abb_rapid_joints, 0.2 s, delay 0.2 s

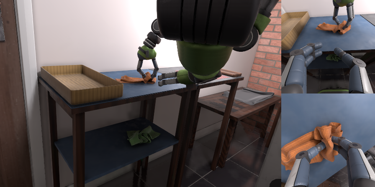R joints -20 12 86 16 -71 146, 534 -37 804, -10 -13 -99, -61 -78 16, 9, tips 0 -11 144, 12 14 146, -12 15 147. L joints -61 -37 112 -61 -18 167, 341 45 838, 91 0 -41, -6 -99 -13, 30, tips 0 24 145, 12 -23 146, -12 -23 146. Torso joints 646. Base. Camera -157 602 1026, 72 -62 -32, -63 -77 9
T_ROB_R: MoveAbsJ [-20.0,12.0,85.5,16.5,-71.3,146.2], vmax, fine, tool0;
T_ROB_R: g_MoveTo 8.6;
T_ROB_R: Set_thumb [0.0,-11.2,143.7];
T_ROB_R: Set_index [11.5,14.4,146.2];
T_ROB_R: Set_middle [-11.5,14.6,146.7];
T_ROB_L: MoveAbsJ [-60.6,-37.3,111.7,-61.4,-17.5,167.1], vmax, fine, tool0;
T_ROB_L: g_MoveTo 30.3;
T_ROB_L: Set_thumb [0.0,24.2,145.5];
T_ROB_L: Set_index [11.5,-23.3,146.4];
T_ROB_L: Set_middle [-11.5,-23.2,146.3];
Set_torso [645.9];
Set_base [0.0,0.0,0.0];

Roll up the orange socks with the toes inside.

T_ROB_R: MoveAbsJ [-16.5,8.2,92.8,35.3,-68.7,130.7], vmax, fine, tool0;
T_ROB_R: g_MoveTo 0.0;
T_ROB_R: Set_thumb [0.0,6.7,134.6];
T_ROB_R: Set_index [11.5,-2.1,139.4];
T_ROB_R: Set_middle [-11.5,-2.2,139.6];
T_ROB_L: MoveAbsJ [-60.6,-37.3,111.7,-61.5,-17.6,167.2], vmax, fine, tool0;
T_ROB_L: g_MoveTo 30.5;
T_ROB_L: Set_thumb [0.0,24.6,145.0];
T_ROB_L: Set_index [11.5,-23.6,146.1];
T_ROB_L: Set_middle [-11.5,-23.3,146.2];
Set_base [0.2,-0.1,0.0];
